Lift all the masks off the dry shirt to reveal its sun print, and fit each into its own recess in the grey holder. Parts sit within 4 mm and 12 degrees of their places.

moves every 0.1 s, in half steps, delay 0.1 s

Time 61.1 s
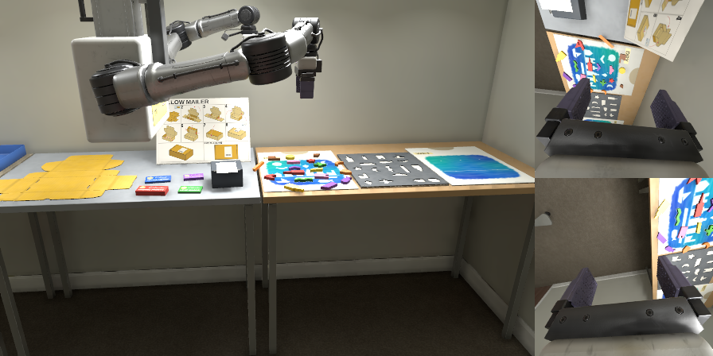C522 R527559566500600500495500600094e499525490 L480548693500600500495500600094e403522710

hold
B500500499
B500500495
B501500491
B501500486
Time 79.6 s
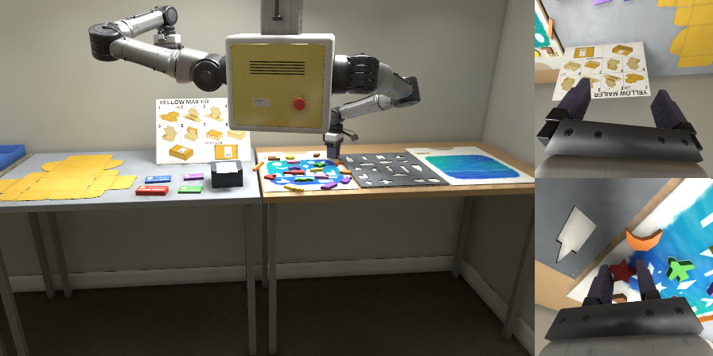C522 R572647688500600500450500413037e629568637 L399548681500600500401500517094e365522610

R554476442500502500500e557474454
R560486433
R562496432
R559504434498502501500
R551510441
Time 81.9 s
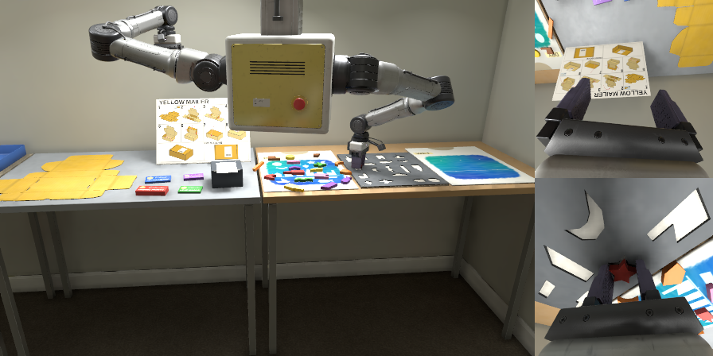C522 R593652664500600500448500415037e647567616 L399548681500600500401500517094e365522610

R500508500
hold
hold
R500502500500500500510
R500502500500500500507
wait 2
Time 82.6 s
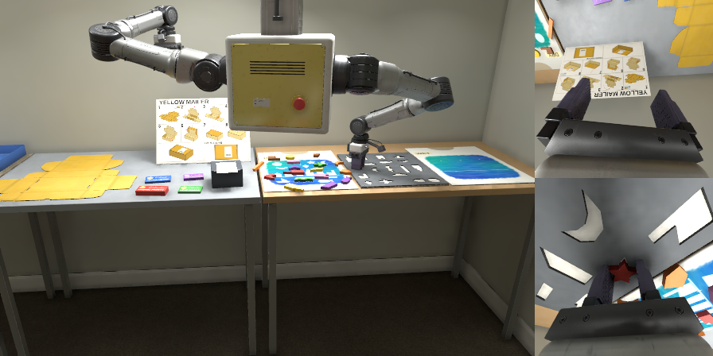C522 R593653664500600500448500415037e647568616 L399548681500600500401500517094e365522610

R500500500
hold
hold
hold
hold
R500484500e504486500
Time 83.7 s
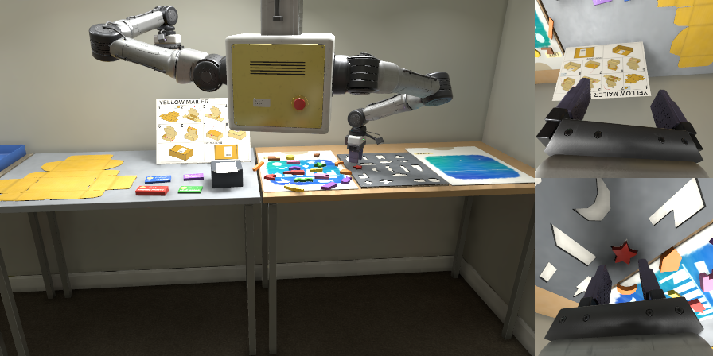C522 R588645669500600500456500410039e645563621 L399548681500600500401500517094e365522610

R434486568500470500500
R429492573500470500500
R431498575502470499500e428504571
R431500575502470499500e423500570
R431500575500470500500
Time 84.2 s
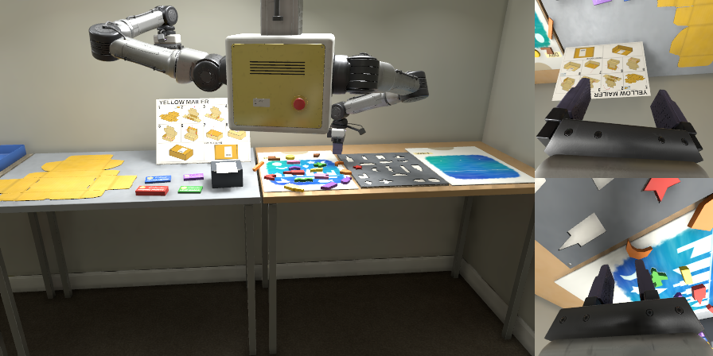C522 R571643688500600500482500402035e628564639 L399548681500600500401500517094e365522610

R431500572500470500500
R435504567500470500500
R442508558500472500500
R459514544500476500500
R475518529503482501500
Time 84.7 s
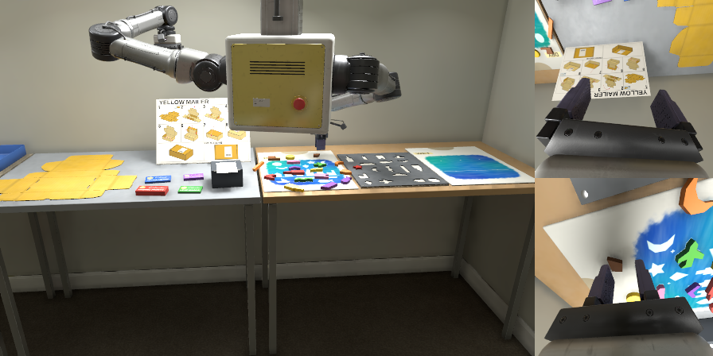C522 R556644703500600499506499400035e611567650 L399548681500600500401500517094e365522610

R489522513
R498522504
R500520500500500500500
R500512500
R500506500
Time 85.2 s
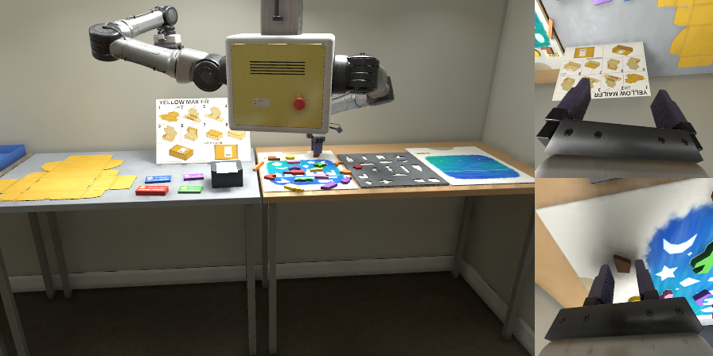C522 R554649706500600500512500401035e605571651 L399548681500600500401500517094e365522610

hold
hold
hold
R500510500
R500520500
R500522500
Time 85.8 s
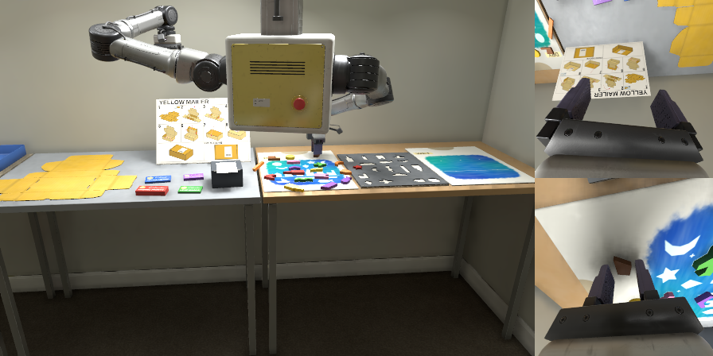C522 R554651706500600500512500401035e605572651 L399548681500600500401500517094e365522610

R500514500
hold
R500502500
R500500500500500500485
hold
hold
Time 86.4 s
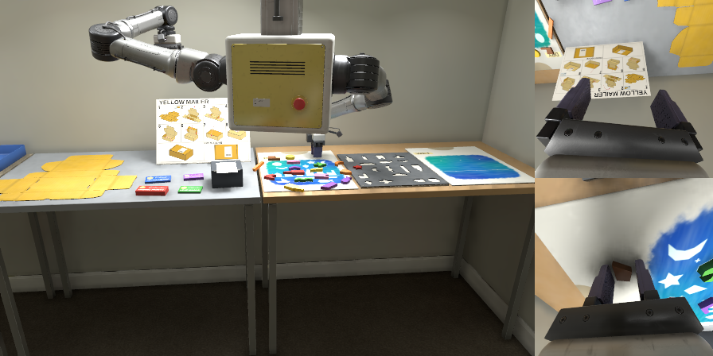C522 R554653706500600500512500401035e604573651 L399548681500600500401500517094e365522610

hold
hold
hold
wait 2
R500486500500500500504
R501470497500502500500e511478503
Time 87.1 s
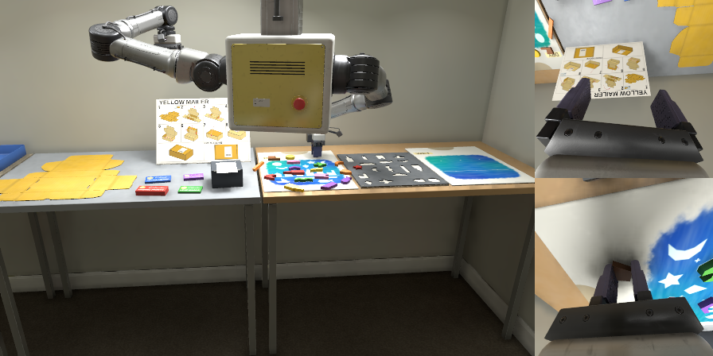C522 R554653706500600500512500401024e604573651 L399548681500600500401500517094e365522610

R505460490500510500500e522468501
R513460478500520500500
R519466463500530500500
R525476452498536501500
R528486446498540501500
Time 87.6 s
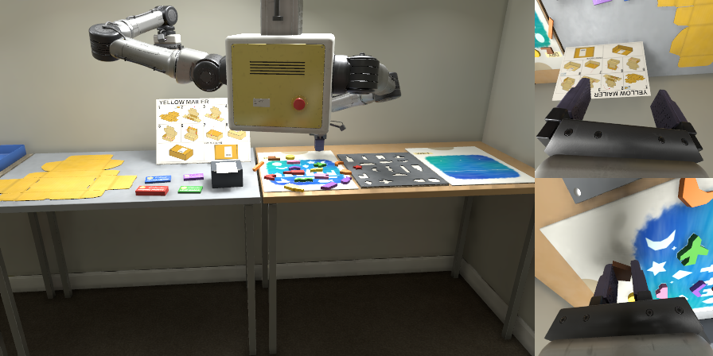C522 R557644700500600501495501400024e611567650 L399548681500600500401500517094e365522610

R529494443500542500500
R528498441499542498500
R530500442497540499500
R530500442498540501500
R530500442500540500500
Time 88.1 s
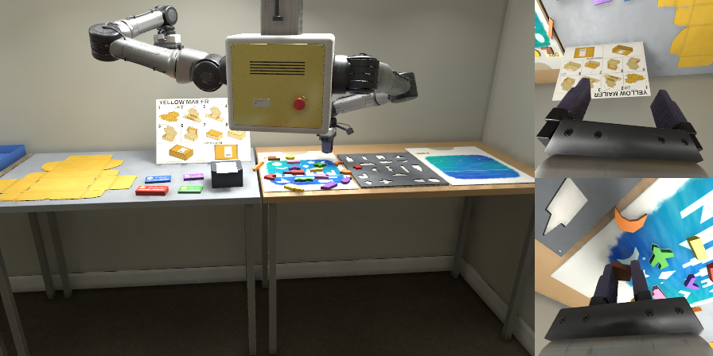C522 R565642684500600500456500410024e627566640 L399548681500600500401500517094e365522610

R530500442500540500500e540494466
R529502443500542500500e541496464
R529500443500542500500
R529502440498540501500
R529500440498540501500
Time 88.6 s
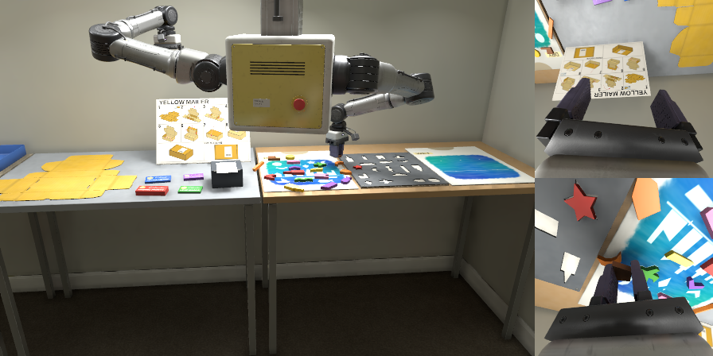C522 R573642669500600500426500432024e638566629 L399548681500600500401500517094e365522610

R530500442500540500500
R529500443500540500500
R529502443500540500500
R530500442500542500500
R530500442499542498500
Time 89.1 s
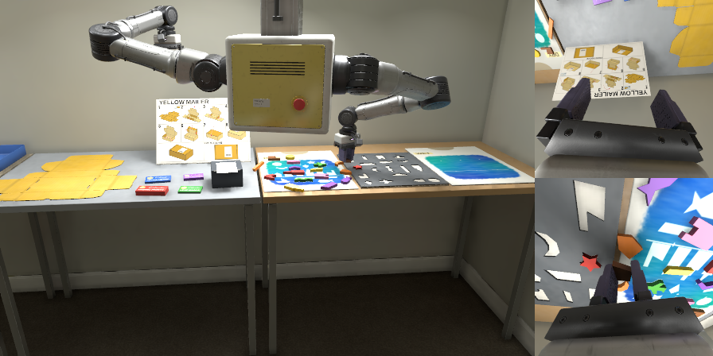C522 R580642653500600501407500464024e647567616 L399548681500600500401500517094e365522610

R530500442497540499500
R529500443498540501500
R530500442500540500500e529492443
R530500442500540500500e526490442
R530502442500540500500e525490441
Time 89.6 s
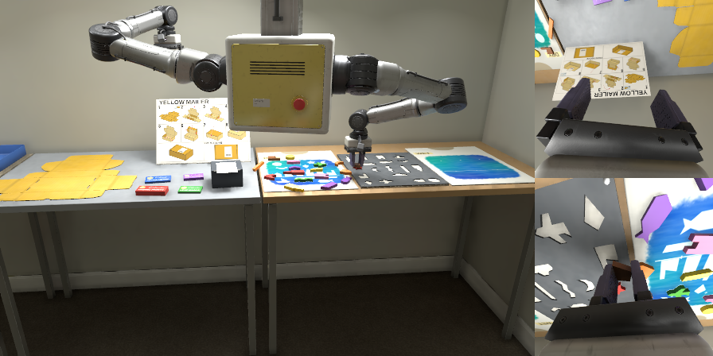C522 R588642638500600500400500500024e655566601 L399548681500600500401500517094e365522610

R529502443500540500500
R526506447500540500500
R523510453500540500500
R517516466500532500500
R512518477500524500500
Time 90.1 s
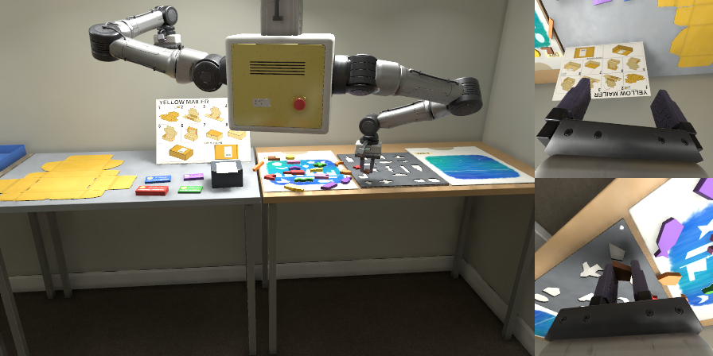C522 R595644625500600500406500534024e659565587 L399548681500600500401500517094e365522610

R505522490
R501524497500504500500
R498520501
R500512500
R502506499
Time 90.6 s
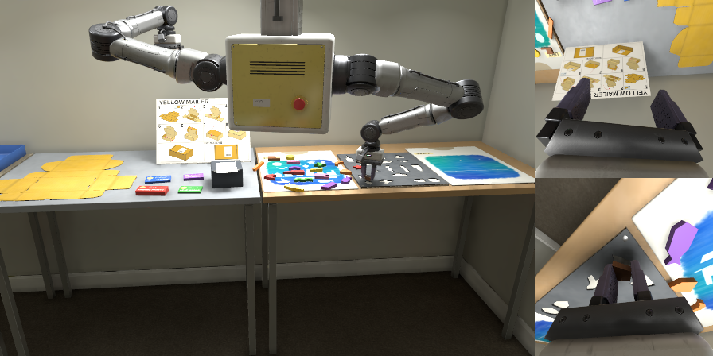C522 R595649624500600500408500539024e659567587 L399548681500600500401500517094e365522610

hold
hold
hold
R500506500
R501512502500502500500
R500514500
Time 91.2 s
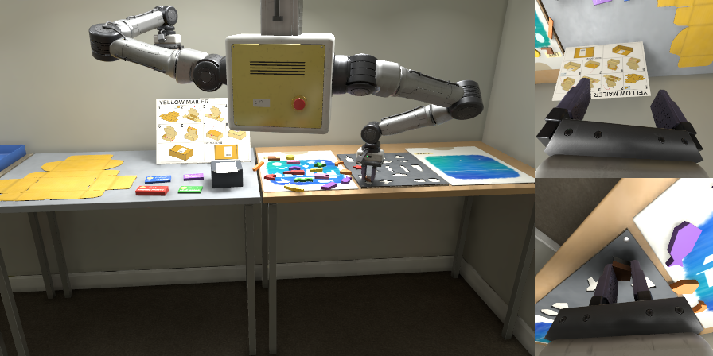C522 R596651624500600500408500540024e658568587 L399548681500600500401500517094e365522610

R500512500
R500510500
R500508500
hold
hold
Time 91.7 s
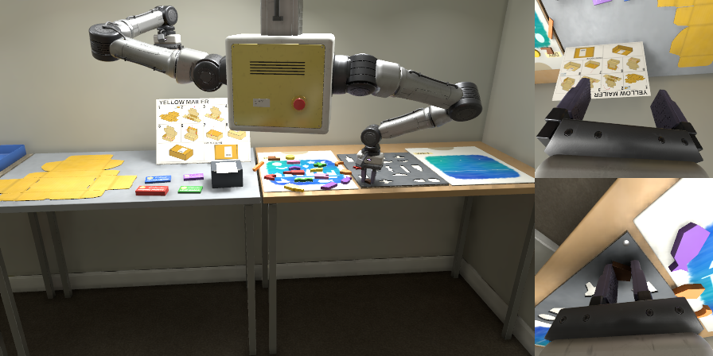C522 R596653624500600500408500540024e658569587 L399548681500600500401500517094e365522610

hold
R500500500500500500510
R500500500500500500507
hold
hold
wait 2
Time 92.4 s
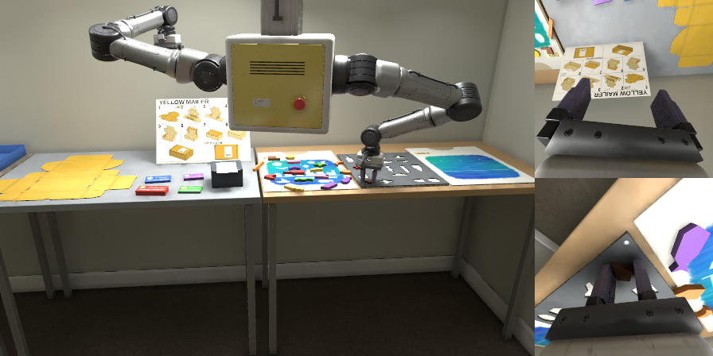C522 R596653624500600500408500540031e658569587 L399548681500600500401500517094e365522610

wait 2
R500484500
R496470500500500500506
R477460505500506500500
R453462507500512500500e489504537
R423470511500516500500
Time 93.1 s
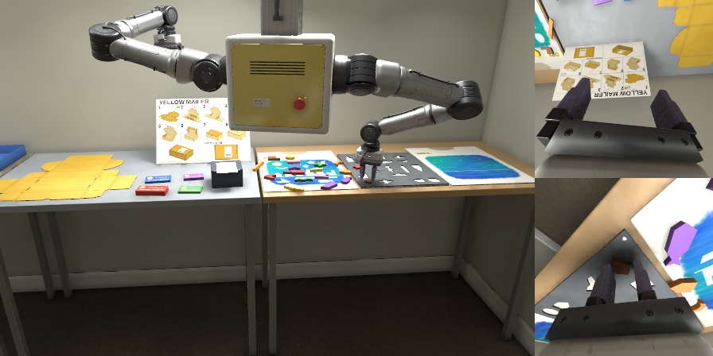C522 R594648624500600500409500542031e658568587 L399548681500600500401500517094e365522610

R409484513500518500500
R422500510500518500500
R448512506500514500500
R476520503
R493524500
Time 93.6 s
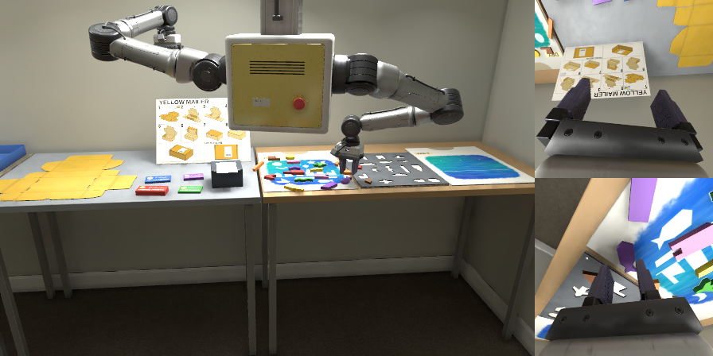C522 R575646627500600500416500555037e650578604 L399548681500600500401500517094e365522610

R502520499
R502512499
R500506500
hold
hold
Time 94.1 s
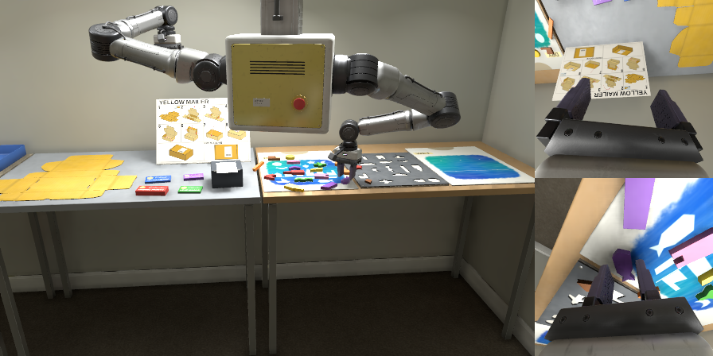C522 R575649627500600500416500555037e649579604 L399548681500600500401500517094e365522610

hold
R500510500
R500520500
R500522500
R500514500e499500505
hold
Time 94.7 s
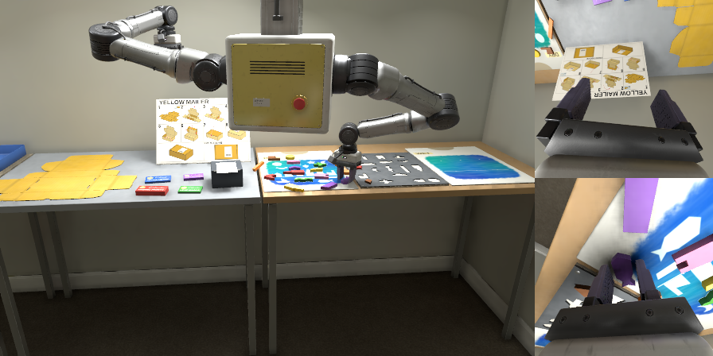C522 R574653627500600500416500555037e648581604 L399548681500600500401500517094e365522610

hold
R500500500
R500502500500500500486
hold
R500500500
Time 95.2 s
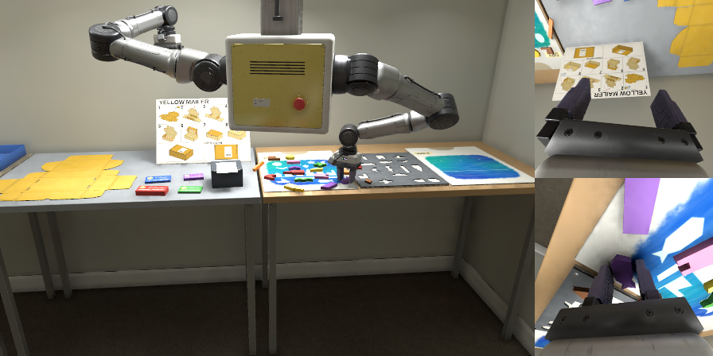C522 R575653627500600500416500555037e648580604 L399548681500600500401500517094e365522610

hold
hold
hold
hold
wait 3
R500484500500500500504
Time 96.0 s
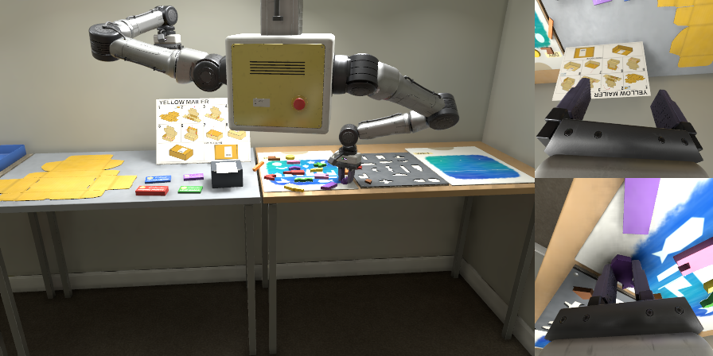C522 R575653627500600500416500555027e648580604 L399548681500600500401500517094e365522610

R504468502500502500500
R516460516500510500500
R531462533500518500500
R549466554500526500500
R564476571500532500500
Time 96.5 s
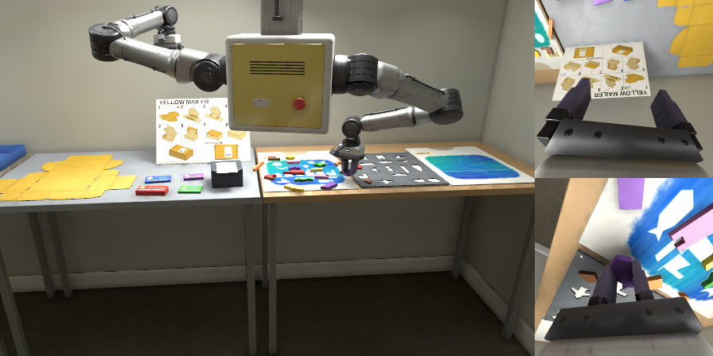C522 R581645633500600500423500564026e652574602 L399548681500600500401500517094e365522610

R574486579500534500500
R577492585500534500500e512472493
R578496586500534500500e507474503
R579498588500534500500
R579500585500534500500
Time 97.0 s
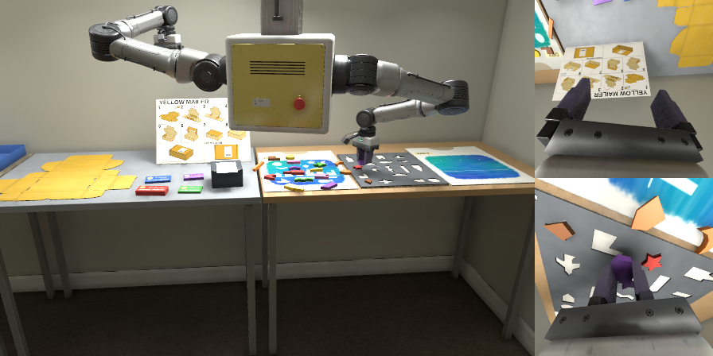C522 R601642655500600500447500585026e654567601 L399548681500600500401500517094e365522610

R578502584502534499500
R577502585502536499500
R577502585502536499500
R574504579500534500500
R563508570500532500500
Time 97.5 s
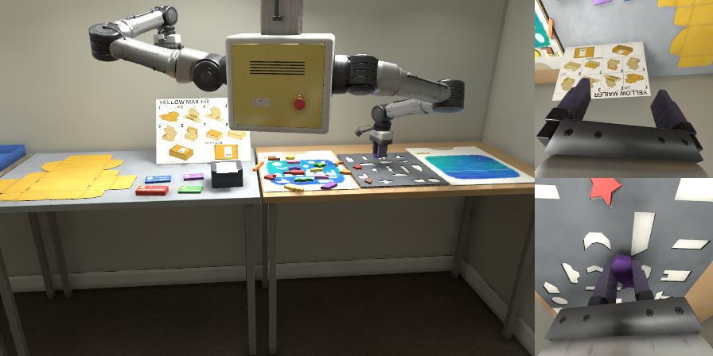C522 R619643675500600500473500596026e653568605 L399548681500600500401500517094e365522610

R547516551501528497500e484504531
R530520534501520497500
R514524515502510499500
R504526502
R499520498500500500500
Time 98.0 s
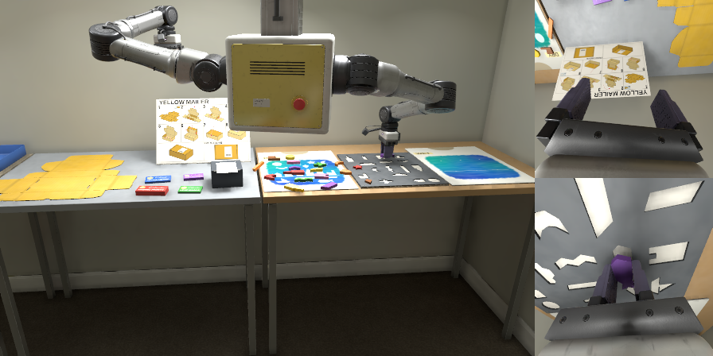C522 R628648685500600500491500600026e649570612 L399548681500600500401500517094e365522610

R498512501
hold
hold
hold
R500508500
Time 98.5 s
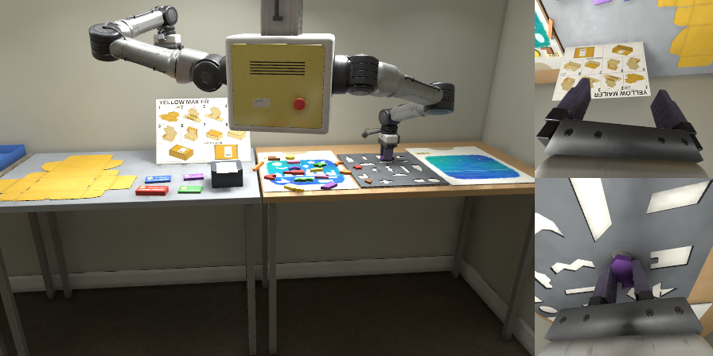C522 R628650685500600500491500600026e648571612 L399548681500600500401500517094e365522610

R501514502
R500516500
R500512500
R500510500
R500508500
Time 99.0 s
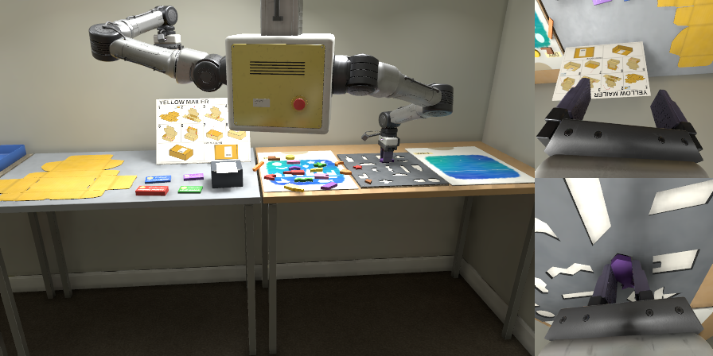C522 R628653685500600500491500600026e647573613 L399548681500600500401500517094e365522610

hold
hold
R498500501500500500510
R498500501500500500507
hold
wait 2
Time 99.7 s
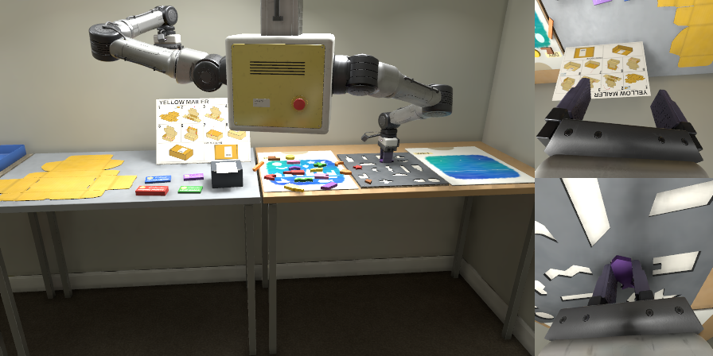C522 R628653685500600500491500600033e647573613 L399548681500600500401500517094e365522610

hold
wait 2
R502484499
R497468499
R480458498500492500500
R456462494500480500500
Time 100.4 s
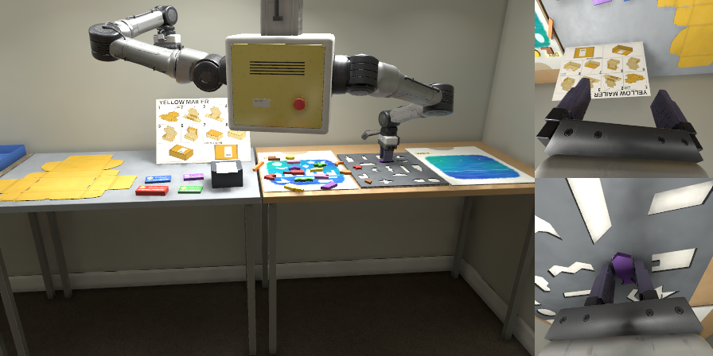C522 R628650685500600500491500600033e648572612 L399548681500600500401500517094e365522610

R428468490500470500500
R406476487500464500500e491494520
R391486486500460500500e484498528
R387494484500460500500e477504535
R385500483498460501500
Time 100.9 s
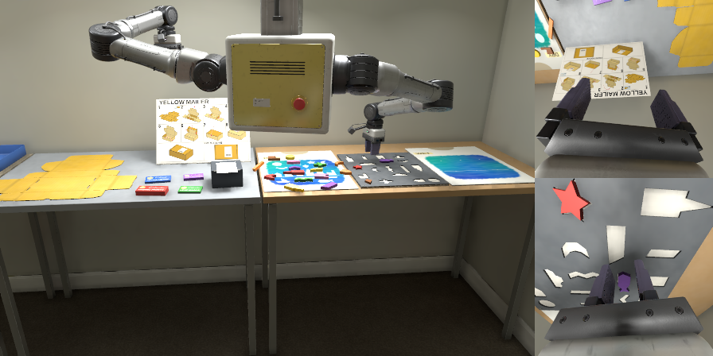C522 R606643682500600501462500592033e646570617 L399548681500600500401500517094e365522610

R386502485498460501500
R393506485500460500500
R406508487500462500500
R431512490500470500500
R456516494500478500500e477508523
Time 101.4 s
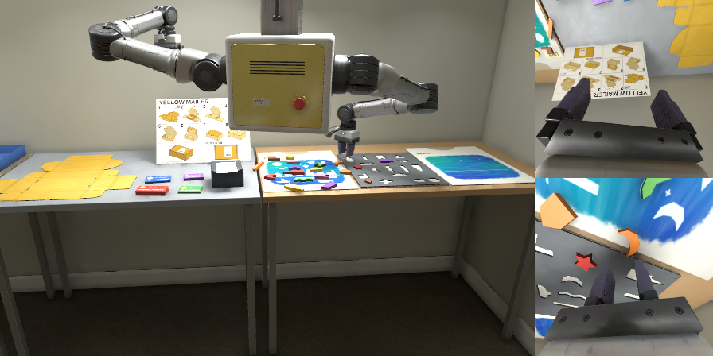C522 R578644678500600500432500573033e636574627 L399548681500600500401500517094e365522610

R479522496
R495524499500496500500
R500520500
R500512500
hold
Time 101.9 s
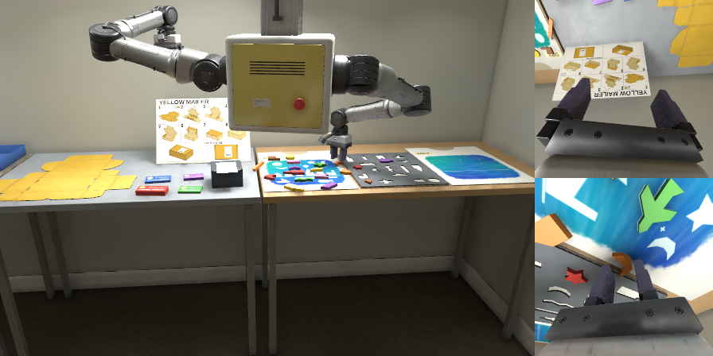C522 R574649677501600500427500568033e634576629 L399548681500600500401500517094e365522610

hold
R501500502
hold
R500502500
R500510500
R500520500
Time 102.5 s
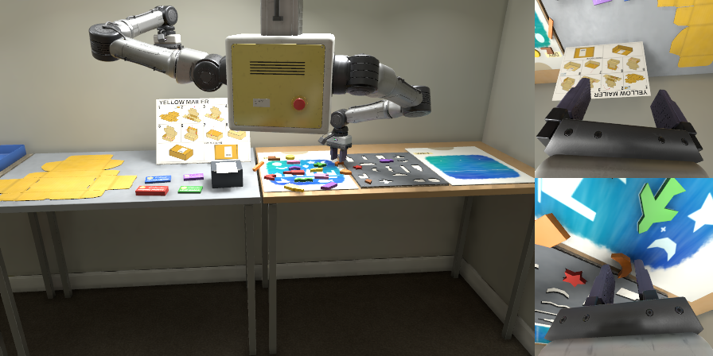C522 R574650678500600500427500568033e634577628 L399548681500600500401500517094e365522610

R501520502
R501516502
hold
hold
hold
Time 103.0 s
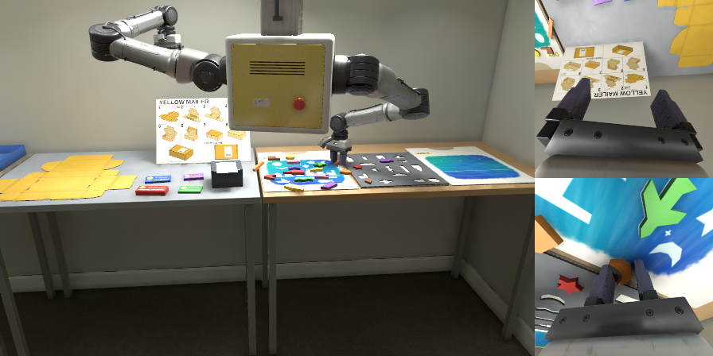C522 R575653678500600500427500568033e633579628 L399548681500600500401500517094e365522610

R500500500500502500486
hold
hold
hold
hold
hold
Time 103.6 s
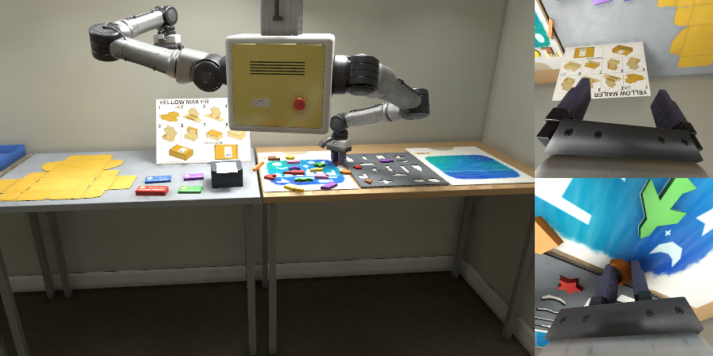C522 R575653678500600500428500569024e633579628 L399548681500600500401500517094e365522610

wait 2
R500484500500500500504
R502468499500498500500
R513458494500490500500
R526462489498482501500
R541468480498472501500
